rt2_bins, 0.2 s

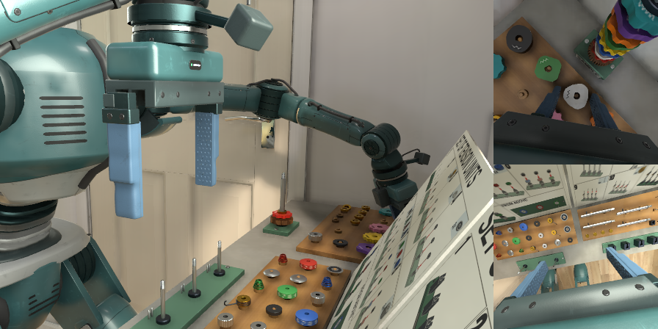R 379 -174 235, 0 0 -100, 0 -100 0, 110. L 563 445 25, 33 19 -92, 51 -86 0, 56. Base. Camera 589 -485 326, -40 90 -19, 91 41 2

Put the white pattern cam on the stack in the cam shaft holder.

0 128 128 128 128 128 128 0 128 128 128 128 128 128 184 128 128 128
